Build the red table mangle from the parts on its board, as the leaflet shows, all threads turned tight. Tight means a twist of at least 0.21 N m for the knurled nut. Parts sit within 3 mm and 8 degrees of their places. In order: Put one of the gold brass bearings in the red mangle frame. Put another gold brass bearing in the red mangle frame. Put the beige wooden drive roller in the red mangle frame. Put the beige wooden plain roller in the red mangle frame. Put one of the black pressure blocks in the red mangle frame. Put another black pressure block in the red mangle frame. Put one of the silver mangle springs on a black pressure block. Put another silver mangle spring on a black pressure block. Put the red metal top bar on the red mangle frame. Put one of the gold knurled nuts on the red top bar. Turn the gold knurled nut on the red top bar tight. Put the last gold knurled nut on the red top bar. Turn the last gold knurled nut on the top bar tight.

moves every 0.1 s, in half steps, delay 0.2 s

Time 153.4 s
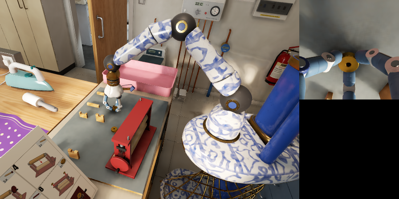C537 R466646424500600500466500406021t500481646i516508646m484509646e534540416

R537422469500448500500
R544424462500438500500
R548424458499434498500
R550426456499432498500
R552428455499432498500e561460481
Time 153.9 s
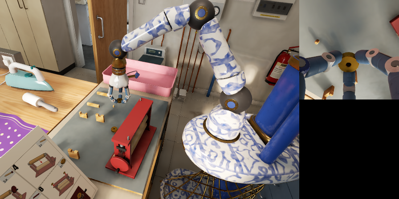C537 R475626416499600500508500400021t500481646i516508646m484509646e546528413

R553430453499432498500
R555434452499432498500
R555436452499434496500
R552442455499438496500
R547450459499446498500i485493492m516490491
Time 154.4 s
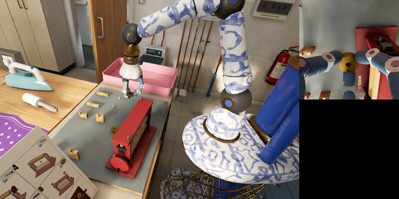C537 R489607403499600501566501425021t500481646i516508646m484509646e564516405

R535462468497460499500
R524474478497472499500
R510486492499486498500
R503496497499496498500
hold
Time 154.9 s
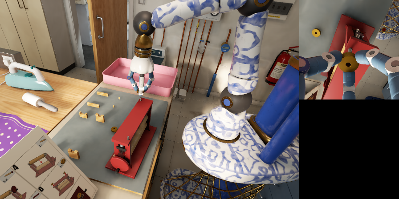C537 R499597395499600500590501456021t500481646i516509646m484509646e577510393

hold
R500516500
R501534497
R501536497
R501526497
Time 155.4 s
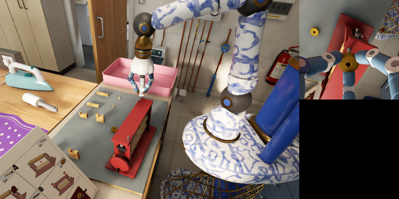C537 R499599394500600500590500456021t500481646i516509646m484509646e576511393

R500514500
hold
R499500498
hold
Rt500512494i484492491m517489489
R500506500t500513494i483491491m518488489
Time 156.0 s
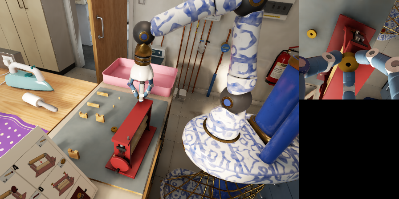C537 R499604394500600500590500456021t500481646i516509646m484509646e575511396

R500512500500506500500i482491490
R500510500500544500500i482492490
R499508498500588500500
R499506498500608500500
R500506500500610500500
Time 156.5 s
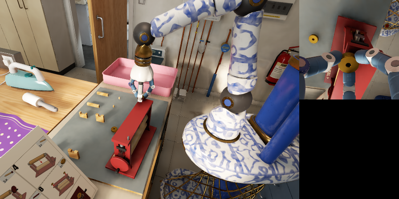C537 R499605394500600500578500437021t500481646i516508646m484509646e574511396

R500506500500612500500
R500506500500612500500
R500506500502610499500
R500506500502612499500
R500506500500612500500
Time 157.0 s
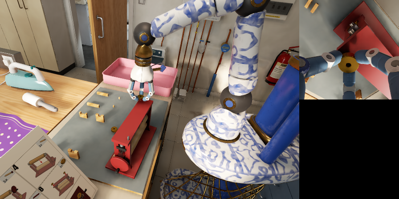C537 R499605394499600500487500401021t500481646i516508646m484509646e574511393

R500506500500612500500
R501506502500612500500
R501506502500612500500
R501506502500610500500
R501506502500610500500
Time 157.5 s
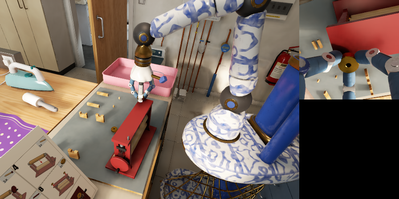C537 R499605394500600500408500461021t500481646i516508645m484509646e574511391

R501506502500612500500
R503506501500612500500
R502506499500612500500
R502506499500612500500
R502506499500612500500
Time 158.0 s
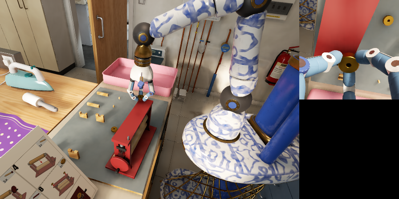C537 R499605394500600500419500558021t500481645i516508646m484509646e574511390

R502506499500612500500
R502506499500612500500i482493491m517487489
R502506499500612500500
R502506499502610499500
R502506499502610499500
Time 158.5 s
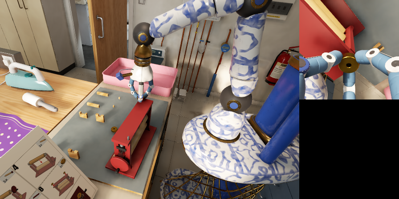C537 R499606394500600500509500600021t500481645i516509646m484509646e574511389

R502506499500612500500e500502504
R502506499500610500500
R501506497500600500500
R501506497500590500500
R501506497500570500500
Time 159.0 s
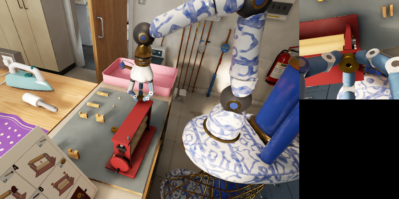C537 R499606394500600500589500545021t500481645i515509646m484509646e574511389

R501506497499538498500
hold
hold
Rt500511495i484494492m515489491
R499506498500500500500t500505498i493497497m506495497
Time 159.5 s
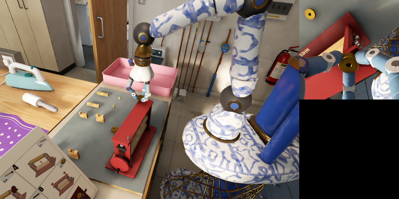C537 R499606394500600500600500506021t500481645i516509646m484509646e574511389

Rt500499500i500500501m499500500
Ri501500500m499500500
Rt500498500i501501500m499500500
Rt500498500i501501499m498501500
Rt500495500i503503499m496502500
Rt500492501i508505500m493504501
Ri508506501
Ri505503501
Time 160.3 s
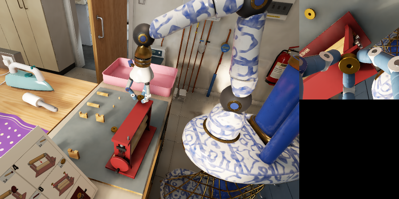C537 R499606394500600499600500506028t500478646i519510646m481511646e574511389

Rt500498500m497502500
hold
R500500500500498500500
R500500500500462500500
R500500500500418500500
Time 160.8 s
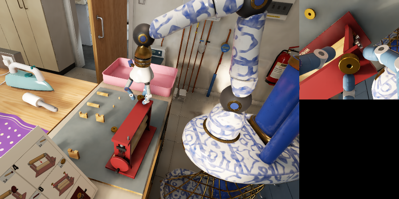C537 R499606394500600499600500506043t500470646i526515647m474515647e574511389

R500498500500396500500
R500498500500390500500
R501498502500388500500
R501500502500388500500
R500500500499388498500
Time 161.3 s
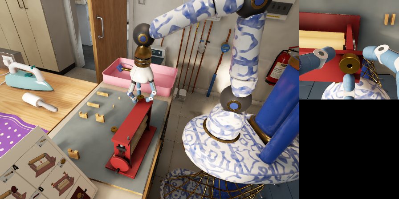C537 R499606394500600500564500577044t500470646i526515647m474515647e574511389

R500498500499390498500
R500498500500390500500
R502498499498388501500
R500498500499388498500
R498500501499390498500
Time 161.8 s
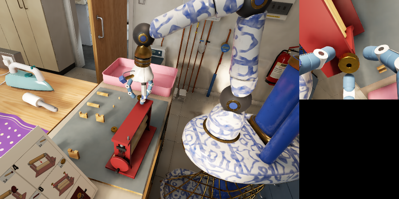C537 R499606394500600500466500594044t500470646i526515647m474515647e574511390

R500500500499390498500
R503498501500388500500
R500498500498388501500
R500498500499388498500
R500500500499388498500
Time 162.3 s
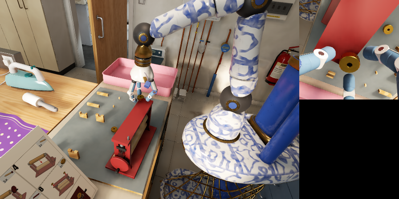C537 R499606394500600500402500518044t500470646i526515647m474515647e574511390

R500500500500388500500
R500498500500390500500
R501498502499390498500
R500498500499388498500
R500498500500388500500
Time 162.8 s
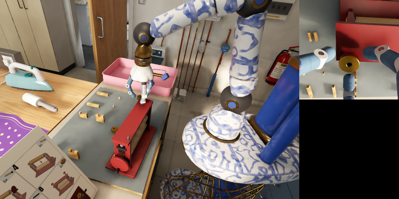C537 R499605394500600500435500424044t500470646i526515647m474515647e574511390

R500498500500390500500
R500500500500390500500
R501500502499388498500e500500511
R501498502499388498500
R500498500498390501500
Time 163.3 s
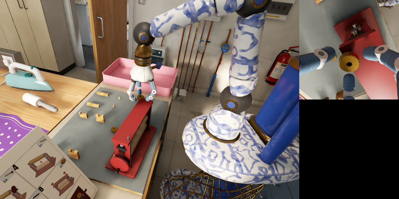C537 R499605394500600500533500406044t500470646i526515647m474515647e574511391

R499498498498392501500
R500498500500426500500
R500500500500470500500
R500500500500494500500
hold
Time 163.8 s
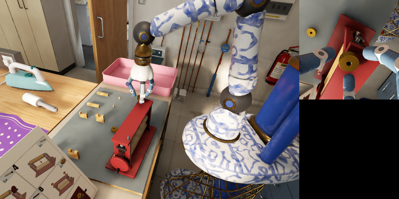C537 R499605394500600500593500463044t500470646i526515647m474515647e574511393

Rt500501500i498499500m502499500
Rt500504500i496498500m504498500
Ri496498500m504498500
Rt500504500i496497500m504498500
Rt500504500i496497500m504497500
Rt500504500i496497500m504497500
